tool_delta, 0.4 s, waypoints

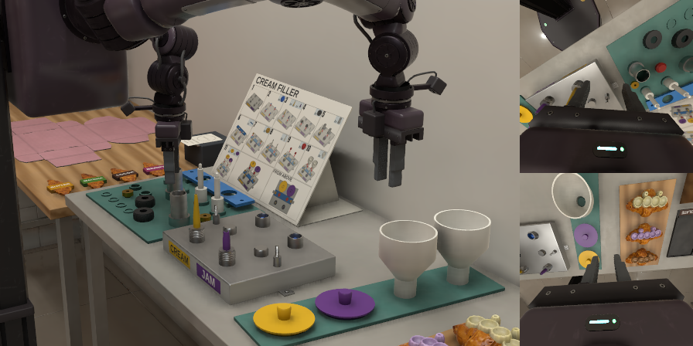R 209 467 1321, 0 100 0, 51 0 -86, 28. L -191 597 1715, 0 100 0, 4 0 100, 60. Base. Camera 1613, 0 33 94, 100 1 0

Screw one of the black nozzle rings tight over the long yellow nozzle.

R500500500 L582612570500501482500 B500500500
